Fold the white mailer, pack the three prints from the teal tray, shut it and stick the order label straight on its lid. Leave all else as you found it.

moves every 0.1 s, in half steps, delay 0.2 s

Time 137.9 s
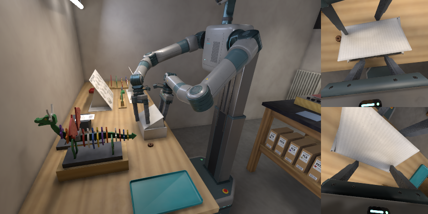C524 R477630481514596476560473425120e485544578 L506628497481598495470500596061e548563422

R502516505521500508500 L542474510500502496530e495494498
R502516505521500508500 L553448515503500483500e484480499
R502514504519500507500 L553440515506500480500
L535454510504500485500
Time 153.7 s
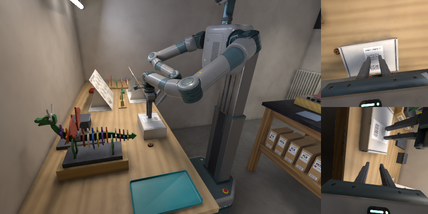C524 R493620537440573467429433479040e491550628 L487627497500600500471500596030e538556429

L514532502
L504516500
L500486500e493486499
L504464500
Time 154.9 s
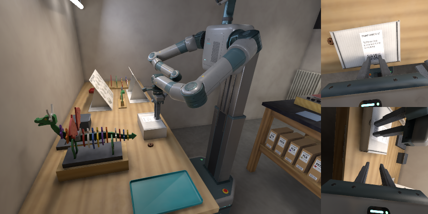C524 R493620536440573467429433479040e491550628 L499632500500600500471500596030e542561427

R500488504 L503460497
R495478509 L506420489500500500507
R492468512 L510396458
R494466511 L519406426500500500509e516442429
R494464511 L525430394
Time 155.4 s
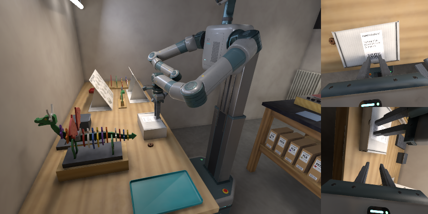C524 R492619537440573467429433479040e491549629 L499627500500600500471500596036e542559426

R494464511 L526444378500500500508
R494464511 L528454373
R492466510 L528454373500500500507
R492466512 L529456375
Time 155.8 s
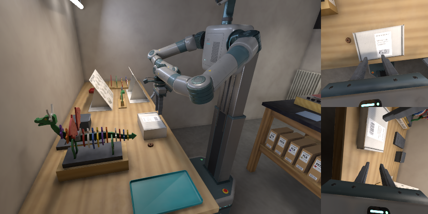C524 R491613539440573467429433479040e490545632 L502613485499600500471500596053e547550413

R492468512e494468511 L528458382
R495476509 L521470416499500498500
hold
hold
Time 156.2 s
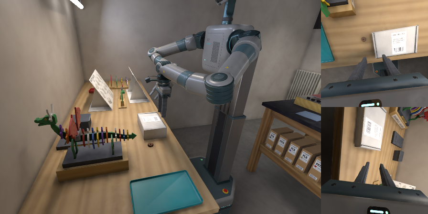C524 R489608541440573467429433479040e490540635 L507606464499600500471499596060e560543397

hold
L501498502
hold
hold
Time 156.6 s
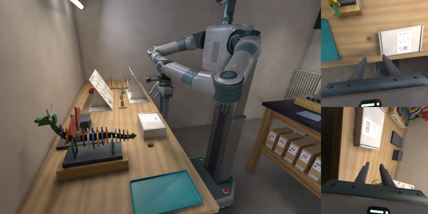C524 R489606541440573467429433479040e490538636 L508604458500600500471500596060e564541394

hold
R504498500 L504498500
hold
hold
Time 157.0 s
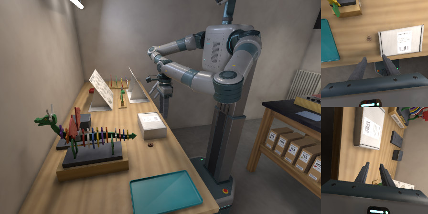C524 R489606541440573467429433479040e489538636 L508604458500600500471500596060e564541394

hold
hold
hold
hold
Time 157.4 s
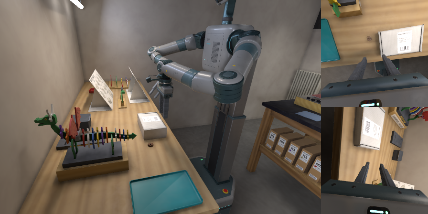C524 R489606541440573467429433479040e489538636 L508604458500600500471500596060e564541394

hold
hold
hold
hold
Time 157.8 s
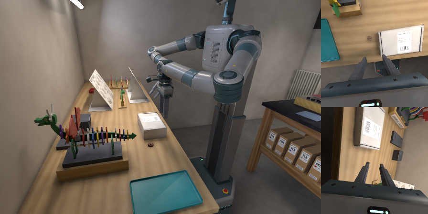C524 R489606541440573467429433479040e489538636 L508604458500600500471500596060e564541394

done
